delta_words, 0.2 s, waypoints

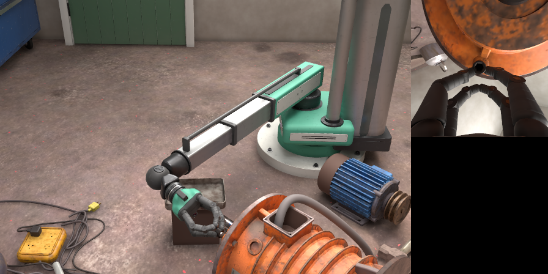R 19 879 999, 67 16 -72, 70 -44 56, 11, tips 17 -13 144, 18 15 146, -18 4 143, -18 -6 143. Camera 1184, 0 51 86, 100 1 0

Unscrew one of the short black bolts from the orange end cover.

R right 5 down 5 away 2 tipnear 7 ccw 2 tipleft 8 close 11t500499500i500499500m500499500r500501500
